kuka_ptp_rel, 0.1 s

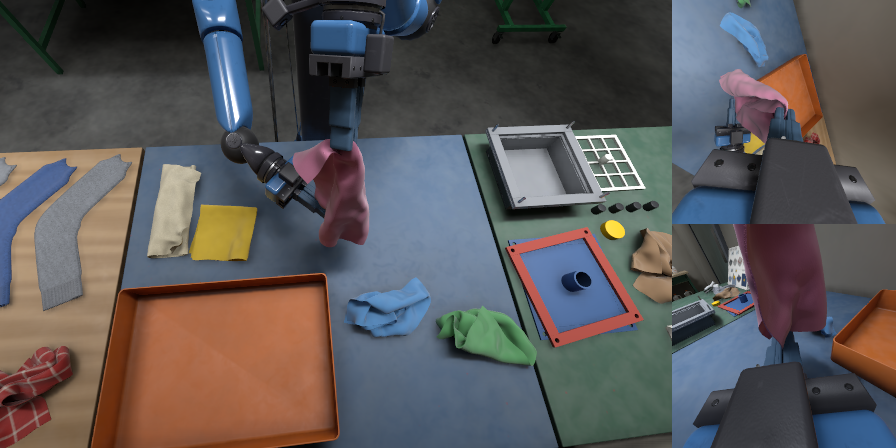R joints -12 -7 74 99 -44 -112, 473 21 144, 55 81 -18, 83 -56 0, 6. L joints -33 8 131 -20 -105 83, 488 37 391, 61 0 -79, 69 -48 54, 3. Torso joints 840. Base. Camera 738 10 704, -39 5 -92, 0 100 6

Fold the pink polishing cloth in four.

R: PTP_REL {A1 0.54, A2 -0.50, A3 1.36, A4 -1.62, A5 -0.12, A6 1.08}
R: GRIP(0.3)
L: PTP_REL {A1 0.17, A2 -0.06, A3 -0.01, A4 0.09, A5 0.10, A6 -0.08}
L: GRIP(6.0)
